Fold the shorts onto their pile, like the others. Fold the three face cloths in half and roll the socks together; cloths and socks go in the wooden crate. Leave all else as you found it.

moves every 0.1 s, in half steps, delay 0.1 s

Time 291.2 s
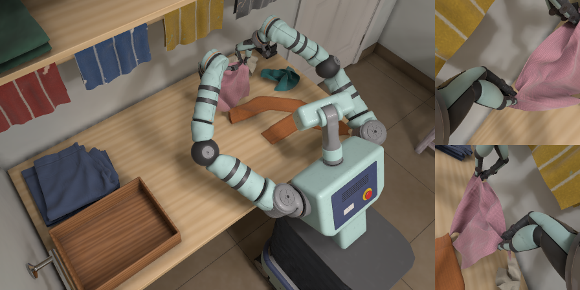C556 R527749514500600500405500531000t512532606i518541605m502543606e611747508 L492750490499600501548501412000t512468605i519459605m504461605e496744406

R470484473500482500500 L468482460500486500500
R472488472501484502500 L472484463498486501500
R474490475501486502500 L474486468498486501500
R477492478500488500500 L477490474498488501500
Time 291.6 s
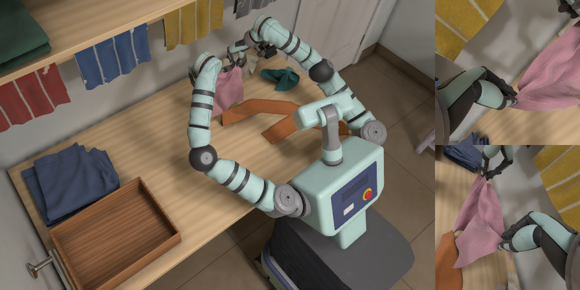C556 R520746509500600500402500517000t511532606i518541605m502543606e604745500 L484747481500600501558500418000t512468605i519459605m504461605e495743400

R488494486 L487494484
L499496494
hold
hold
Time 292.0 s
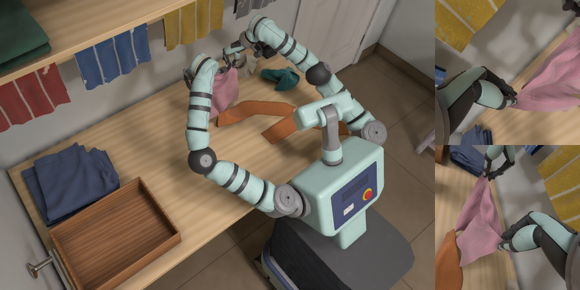C556 R517746506501600500401501513000t511532606i518541605m502543606e599743495 L481746479500600500561500421000t512468605i519459605m504461605e494743398

hold
hold
hold
hold
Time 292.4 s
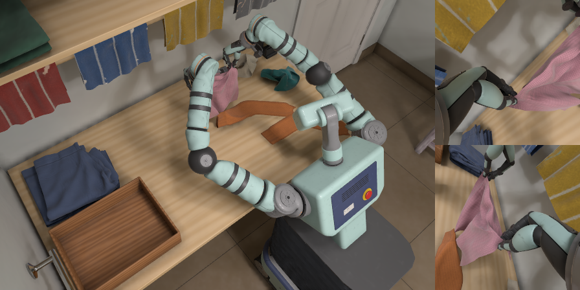C556 R517746506501600500401501514000t511532606i518541605m502543606e599743495 L481746479500600500561500421000t512468605i519459605m504461605e494743398

L505496502
L505496506
hold
hold
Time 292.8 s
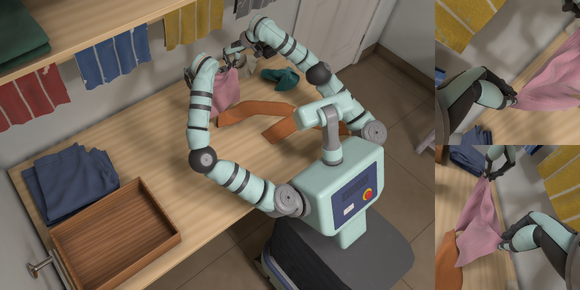C556 R517746506501600500401500514000t511532606i518541605m502543606e599743495 L482746479500600500561500421000t512468605i519459605m504461605e495743398

hold
hold
hold
hold
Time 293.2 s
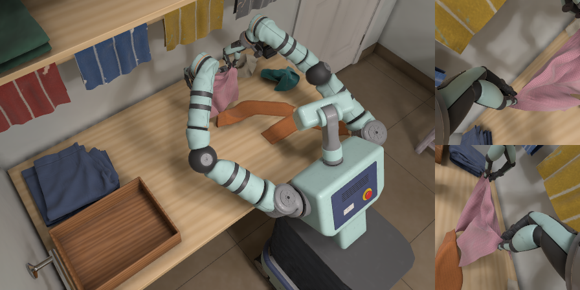C556 R517746506501600500401500514000t511532606i518541605m502543606e599743495 L482746479500600500561500421000t512468605i519459605m504461605e495743399

hold
hold
hold
hold
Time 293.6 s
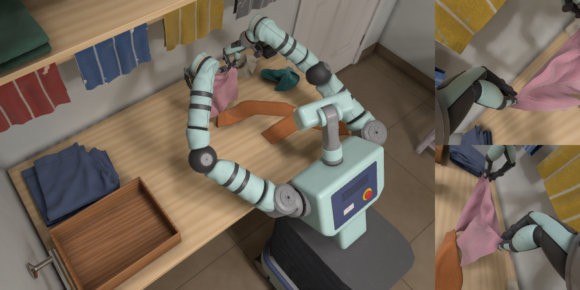C556 R517746506501600500401500514000t511532606i518541605m502543606e599743495 L482746480500600500561500421000t512468605i519459605m504461605e495743399

hold
hold
hold
hold
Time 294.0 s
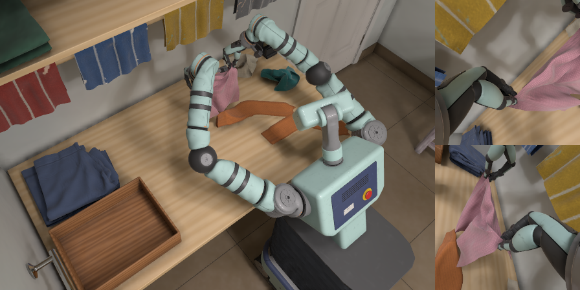C556 R517746506501600500401500514000t511532606i518541605m502543606e599743495 L482746480500600500561500421000t512468605i519459605m504461605e495743399

hold
hold
hold
hold
